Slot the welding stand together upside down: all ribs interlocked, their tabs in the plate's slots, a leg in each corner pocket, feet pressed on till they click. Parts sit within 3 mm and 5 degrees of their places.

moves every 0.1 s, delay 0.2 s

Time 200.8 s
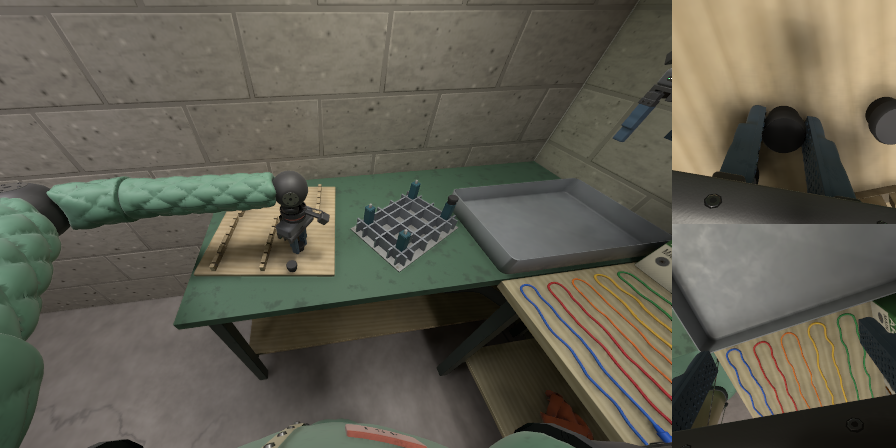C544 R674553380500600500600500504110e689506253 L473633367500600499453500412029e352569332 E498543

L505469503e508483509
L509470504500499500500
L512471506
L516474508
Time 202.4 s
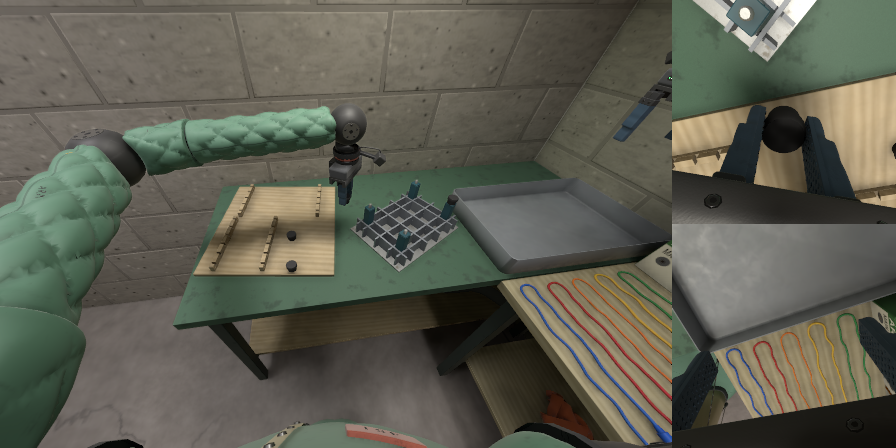C544 R674553380500600500600500504110e689506253 L510602388500600500457500410029e387553356 E498543

L550498527501498499500e558500515
L550500526e560501513
L550498527501499500500
L550499528501498500500
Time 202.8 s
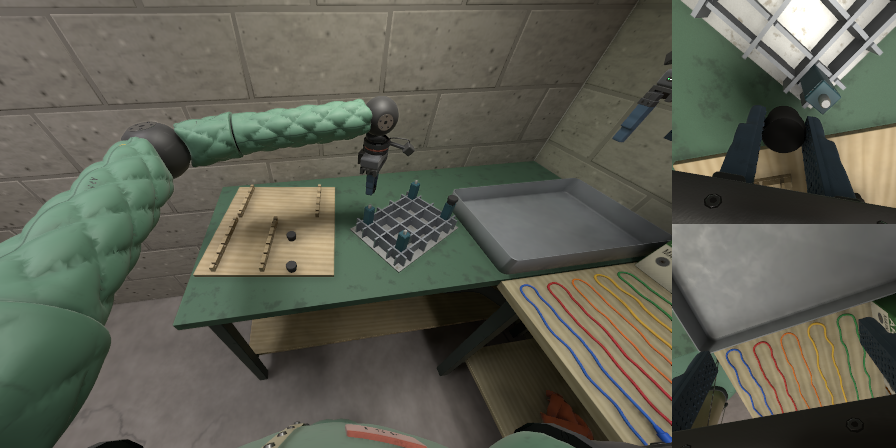C544 R674553379500600500600500504110e688505253 L530601399500600499459499409029e409552363 E498543

L550498528
L547499526501499499500
L544500524501499499500e562499500
L535500520
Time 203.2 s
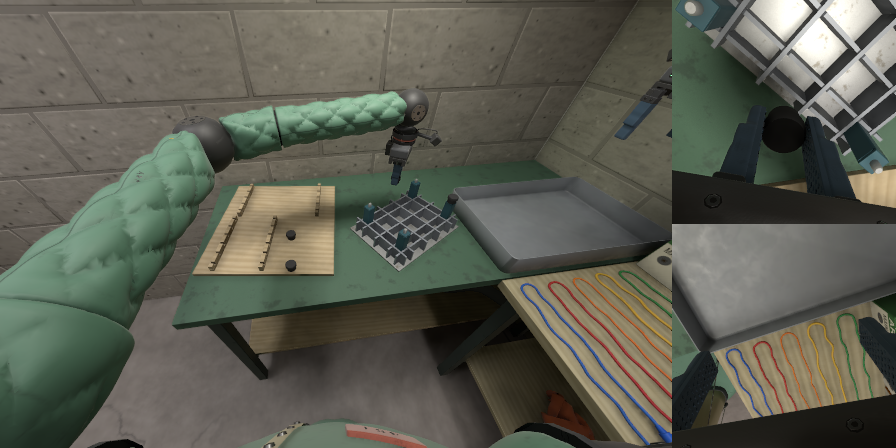C544 R673552379500600500600500504110e688505253 L551601411500600499461499408029e432551366 E498543

L528500516
L518502511
L511501506
L504500502
